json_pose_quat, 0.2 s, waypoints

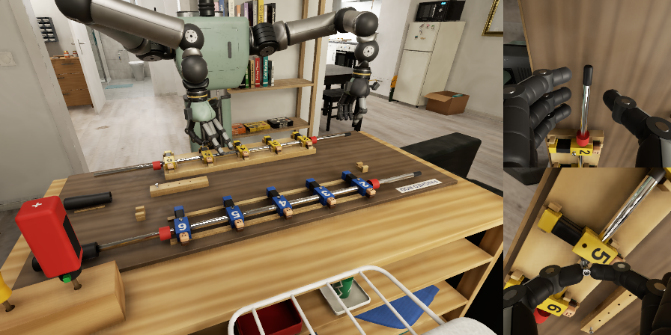R 451 -129 85, 1 0 -100, 77 64 1, 5, tips 0 -13 129, 23 93 137, 0 10 131, -23 91 139. L 461 435 110, 0 -8 -100, 100 -2 0, 34, tips 0 27 145, 23 -25 146, 0 -25 147, -23 -25 146. Base. Camera 1250 -247 424, -83 29 -47, 34 94 -2
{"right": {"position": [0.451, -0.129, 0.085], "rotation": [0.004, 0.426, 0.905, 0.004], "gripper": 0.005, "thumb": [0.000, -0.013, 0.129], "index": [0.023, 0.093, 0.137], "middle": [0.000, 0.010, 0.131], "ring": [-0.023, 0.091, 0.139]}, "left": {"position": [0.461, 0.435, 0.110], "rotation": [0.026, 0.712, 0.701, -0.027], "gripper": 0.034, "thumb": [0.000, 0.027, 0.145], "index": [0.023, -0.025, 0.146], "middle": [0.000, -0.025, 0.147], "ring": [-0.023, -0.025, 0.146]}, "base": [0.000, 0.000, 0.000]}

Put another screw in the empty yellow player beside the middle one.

{"right": {"position": [0.442, -0.120, 0.077], "rotation": [0.001, 0.426, 0.905, 0.005], "gripper": 0.000, "thumb": [0.000, -0.010, 0.128], "middle": [0.000, 0.006, 0.129], "ring": [-0.023, 0.095, 0.135]}, "left": {"position": [0.461, 0.435, 0.109], "middle": [0.000, -0.026, 0.147], "ring": [-0.023, -0.026, 0.146]}}
